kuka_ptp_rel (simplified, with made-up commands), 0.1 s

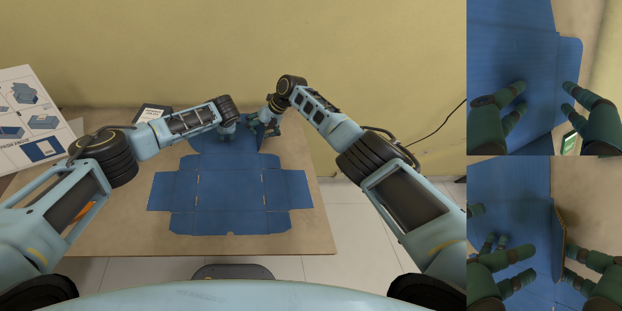R joints 62 11 -57 38 74 -76 108, 608 -90 34, 0 37 -93, 0 -93 -37, 27, tips 19 -17 109, 19 26 111, -19 26 111, -19 -18 109. L joints 66 7 -85 58 42 -63 -118, 637 25 33, 50 2 -86, 86 2 50, 50, tips 19 33 131, 19 -33 131, -19 -33 131, -19 34 131. Torso joints 673. Base. Head 0 56. Camera 123 0 601, 56 0 -83, 0 -100 0

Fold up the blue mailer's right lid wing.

R: PTP_REL {A1 -0.48, A2 0.64, A3 -0.20, A4 0.90, A5 0.16, A6 0.19, A7 0.17}
R: GRIP(22.5)
R: SET_thumb({thumb_x 0.0, thumb_y 1.8, thumb_z -0.2})
R: SET_index({index_x 0.0, index_y 1.1, index_z 0.3})
R: SET_middle({middle_x 0.0, middle_y 1.2, middle_z 0.3})
R: SET_ring({ring_x 0.0, ring_y 1.6, ring_z 0.0})
L: GRIP(61.6)
